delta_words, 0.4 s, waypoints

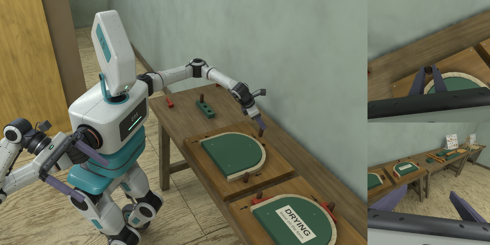R -249 754 666, 83 50 -26, -34 8 -94, 128. L 424 1012 1270, 55 83 8, 14 0 -99, 20. Base. Camera 1157, 2 62 78, 100 -3 0

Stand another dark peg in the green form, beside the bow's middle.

R right 0 L right 22 down 20 near 23 cw 3 close 20 B500500500
